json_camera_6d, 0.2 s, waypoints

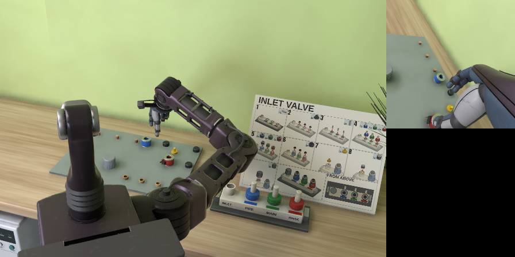R -120 -2 1392, -10 87 49, -23 -50 83, 50, tips 12 8 104, 20 70 105, 5 71 105, -9 34 56, -18 33 50. Base. Camera 877, 5 -86 -51
{"arm": {"position": [-0.120, -0.002, 1.392], "rotation": [-0.967, 0.033, -0.252, -0.234, -0.499, 0.834], "gripper": 0.050, "thumb": [0.012, 0.008, 0.104], "index": [0.020, 0.070, 0.105], "middle": [0.005, 0.071, 0.105], "ring": [-0.009, 0.034, 0.056], "little": [-0.018, 0.033, 0.050]}, "base": [0.000, 0.000, 0.000]}

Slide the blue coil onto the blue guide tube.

{"arm": {"position": [-0.140, -0.010, 1.392], "rotation": [-0.953, 0.110, -0.283, -0.300, -0.495, 0.815], "gripper": 0.051, "thumb": [0.012, 0.008, 0.104], "index": [0.020, 0.070, 0.105], "middle": [0.005, 0.071, 0.105], "ring": [-0.009, 0.034, 0.056], "little": [-0.018, 0.033, 0.050]}, "base": [0.000, 0.000, 0.000]}
